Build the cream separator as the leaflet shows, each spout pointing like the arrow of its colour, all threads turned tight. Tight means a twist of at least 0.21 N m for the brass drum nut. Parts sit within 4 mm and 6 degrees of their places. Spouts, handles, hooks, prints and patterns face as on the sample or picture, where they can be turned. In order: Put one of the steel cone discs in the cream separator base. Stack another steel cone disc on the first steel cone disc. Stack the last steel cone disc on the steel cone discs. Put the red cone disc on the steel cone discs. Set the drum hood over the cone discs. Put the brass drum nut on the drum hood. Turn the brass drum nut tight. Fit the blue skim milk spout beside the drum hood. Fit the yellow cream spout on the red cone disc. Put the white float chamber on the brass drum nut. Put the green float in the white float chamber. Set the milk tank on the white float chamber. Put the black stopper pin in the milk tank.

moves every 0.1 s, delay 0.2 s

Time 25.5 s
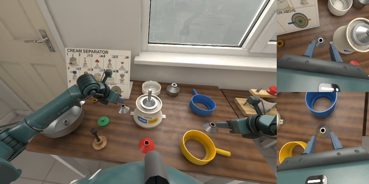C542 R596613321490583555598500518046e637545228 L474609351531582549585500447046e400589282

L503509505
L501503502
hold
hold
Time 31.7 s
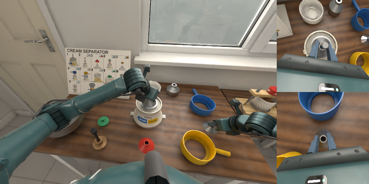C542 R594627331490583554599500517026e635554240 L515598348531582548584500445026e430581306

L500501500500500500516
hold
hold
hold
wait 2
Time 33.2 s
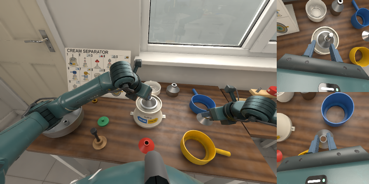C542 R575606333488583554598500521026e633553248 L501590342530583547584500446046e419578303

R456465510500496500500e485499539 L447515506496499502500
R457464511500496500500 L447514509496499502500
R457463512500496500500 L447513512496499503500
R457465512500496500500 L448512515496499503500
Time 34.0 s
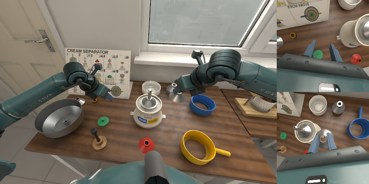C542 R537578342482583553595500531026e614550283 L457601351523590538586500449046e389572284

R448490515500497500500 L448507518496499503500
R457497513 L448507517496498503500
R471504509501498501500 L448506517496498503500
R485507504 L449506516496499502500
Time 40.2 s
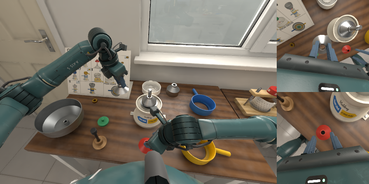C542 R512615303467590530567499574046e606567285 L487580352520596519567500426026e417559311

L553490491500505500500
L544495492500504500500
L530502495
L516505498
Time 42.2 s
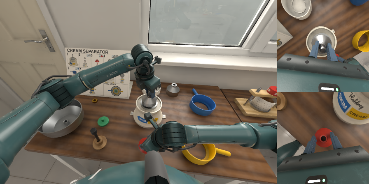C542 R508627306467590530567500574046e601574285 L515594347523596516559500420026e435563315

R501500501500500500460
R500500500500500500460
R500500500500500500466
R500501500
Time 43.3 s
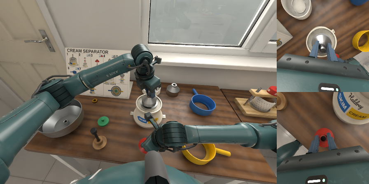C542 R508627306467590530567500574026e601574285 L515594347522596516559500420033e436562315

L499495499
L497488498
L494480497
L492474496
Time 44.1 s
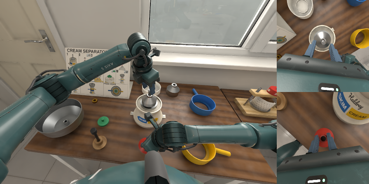C542 R508627306467590530567500574026e601574285 L510584345522596518561501421052e428559314

R500475504 L449523501501483499500
R500460508500501500500e501476511 L449523507501482499500
R501451513500502500500 L451522514502481499500e465511477
R501449518500502500500 L454521519502481500500
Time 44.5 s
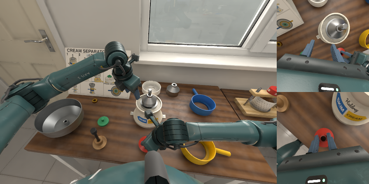C542 R508620307467590530567500574026e602568287 L489592343519595524577501436054e410564306

R501449521500502500500 L455520521502480500500
R500449524500503500500 L455518522503480499500
R499451525500503500500 L454517522503481499500
R499452528500503500500 L452517521502481500500
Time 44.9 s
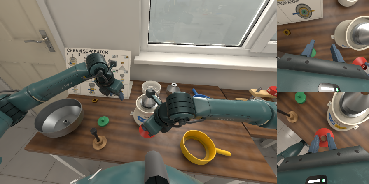C542 R509598314468590531569500572026e600556292 L469600351512594531592502461054e398567297

R501456533500503500500 L451517521502481500500
R502463540500503500500 L450516521502481499500
R505474545500503500500 L451518521502482499500
R508485549500503501500 L454523521502484500500
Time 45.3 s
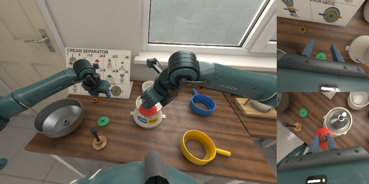C542 R509579327470590532573500569026e597546296 L449607360503593536599502488054e391567290

R509496542 L465524519502488500500
R506505528501501500500 L481522513501492500500
R503508514 L493515507501495500500
R501505505 L499507503
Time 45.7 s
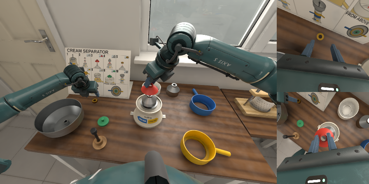C542 R511573346470590532575501566026e594545298 L432617368496592538600501509054e389569287

hold
hold
R501508500
R501515500e503505498
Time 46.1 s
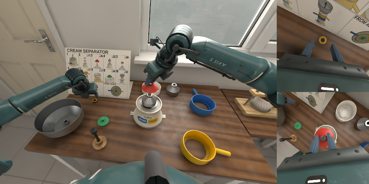C542 R512575348471590533575500566026e593545298 L431619370495592539599501512054e390570287

R501520500e505506497
R501522500e502509498
R500523500
R500521500
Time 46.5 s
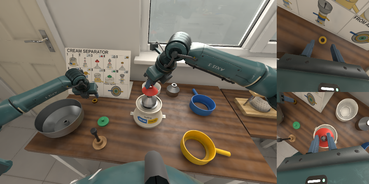C542 R512582348471590533575500566026e595548297 L431619370495592539599501512054e390569287

R500517499
R500512500
R500507500
hold
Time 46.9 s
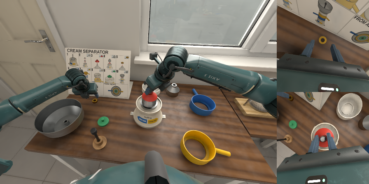C542 R512590348471590533575500566026e595552296 L431620370495592539599501512054e390570287

hold
R500501500500501500516
hold
R500500500500500500500
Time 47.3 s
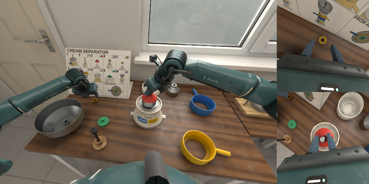C542 R512591348471590533575500566028e595552296 L431620370495592539599501512054e390570287

hold
R501496499
R503489496
R506481493
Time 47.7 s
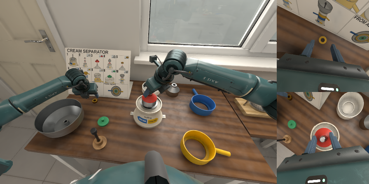C542 R512591348471590533575500566042e595552296 L431620370495592539599501512054e390570287

R509475491
R518475494500501500514
R531479500501503501500
R541490511502506502500
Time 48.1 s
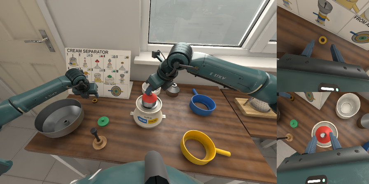C542 R515583345471589534575500566042e599548294 L431620370495592539599501512054e390570287

R544503522504509502500
R541515531504511502500 L500500500
R536522535505511502500
R533525537505512502500
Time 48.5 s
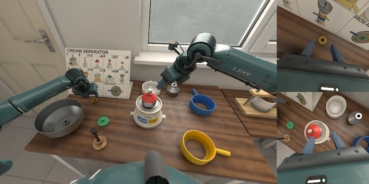C542 R532580351472587540582499558056e609549287 L431620370495592539599501512054e390570287

R533525538505512503500
R534524538505512503500
R536523537506512502500
R533524536505511502500
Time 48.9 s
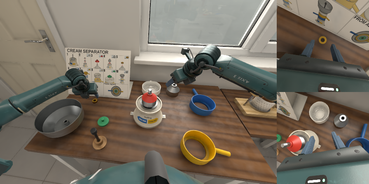C542 R546590367476583550590500543056e610555285 L431620369495592539599501512054e390570287

R527526536505510502500
R518525530504508501500
R507520521502505501500
R501512512
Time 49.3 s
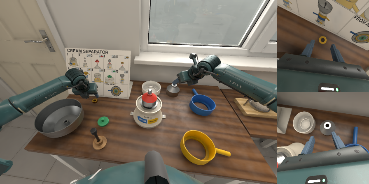C542 R559601383482579559596500528056e607560286 L431620369495592539599501512054e390570287

R499505505501501500500
hold
hold
hold
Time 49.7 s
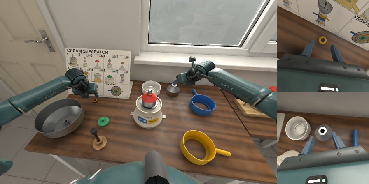C542 R560605387484578561597500525056e605562287 L431620369495592539599501512054e390570287

R498505505
R497511510
R495519516500499500500
R495522518
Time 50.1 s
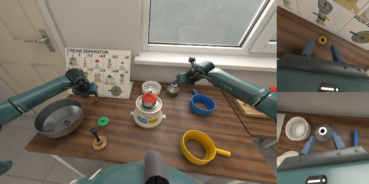C542 R559607388484578561597500525056e603562289 L431619370495592539599501512054e390570287

R496519515
R497512510
hold
R500501501
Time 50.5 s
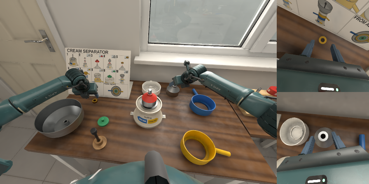C542 R558615395484578561597500526056e595565292 L431620369495592539599501512054e390570287

hold
R500500500500500500460
R500500500500500500460
R500500500500500500460
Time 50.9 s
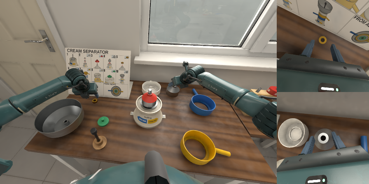C542 R557615396484578561597500526055e595565293 L431620370495592539599501512054e390570287

R500500500500500500460
hold
hold
R500500500
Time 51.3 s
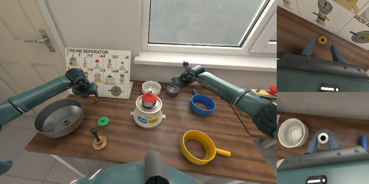C542 R557615396483578561597500526033e595565293 L431620370495592539599501512054e390570287

R499493499
R497483497
R491468491e512484498
R485459482500499500500
R479457475500498500500
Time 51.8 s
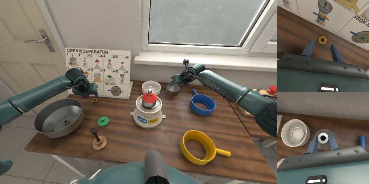C542 R556608394484578561597500526033e597562292 L431620369495592539599501512054e390570287

R475459471500498500500
R473460470500498500500
R473459470500498500500
R473459471499497500500
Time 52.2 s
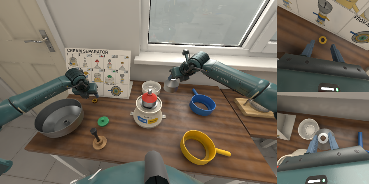C542 R546591382482578561596500529033e603555290 L431619369495592539599501512054e390569287

R472459473
R471458474500497501500
R469460472
R467465469500498500500
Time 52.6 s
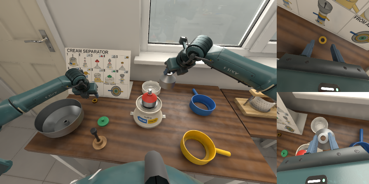C542 R535574370480578560595500532033e603548292 L431619369495592539599501512054e390570287

R464473467500498500500
R463483465500497500500
R465492465
R475501474
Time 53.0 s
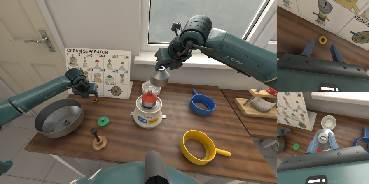C542 R520562356478578559594500535033e599542295 L431619369495592539599501512054e390570287

R485507485
R494507494
R498503498500499500500
hold
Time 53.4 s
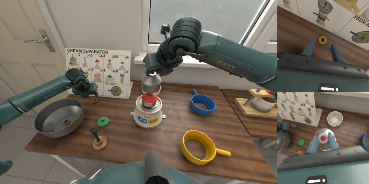C542 R513564348478578559594500535033e595543297 L431619369495592539599501512054e390569287

hold
R500504500498500499500
R500510500496500499500
R500519500
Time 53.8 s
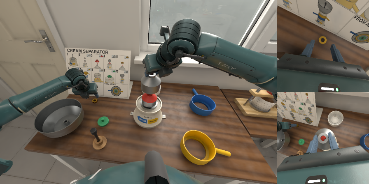C542 R513564348478578558593500536033e595543297 L431619370495592539599501512054e390570287

R500526500e502511498
R501528499e504510497
R500526499e504511497 L500501500
R500522500 L500507503
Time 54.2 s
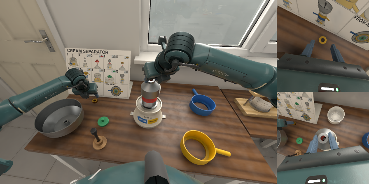C542 R513574348478580556593500536033e596547297 L431620370495592539599501512054e390570287

R500518500 L499513506500501499500
R500517500 L499522509
R500517500 L499526511
R501515500 L500522509
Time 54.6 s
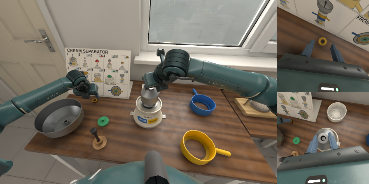C542 R512583348478580556593501536033e596551296 L430625372496592539599500511054e392571288

R501511500 L499514505
L499506502
hold
R500501500
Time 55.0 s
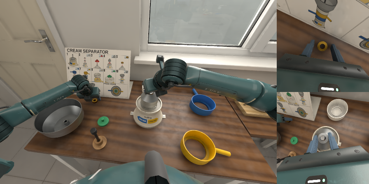C542 R513587348478580556593500536033e596554295 L430631375496592539599500511054e394574289

L501500500500500500460
L500500500500500500460
L500500501500500500460
L500500501500500500461
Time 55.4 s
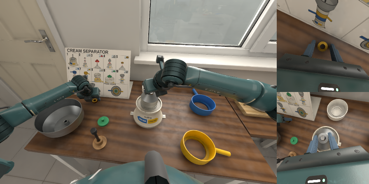C542 R513587348478580556593500536033e596554295 L430631375496592539599500511039e394574289

hold
L500500500
hold
hold
R500501500500500499519
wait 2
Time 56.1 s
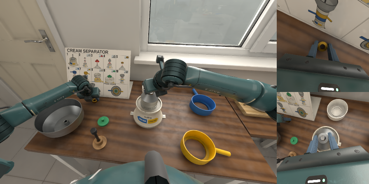C542 R513587348478580556593500536033e596554295 L430631375496592539599500511031e394574289

hold
hold
hold
R501496497 L501496499
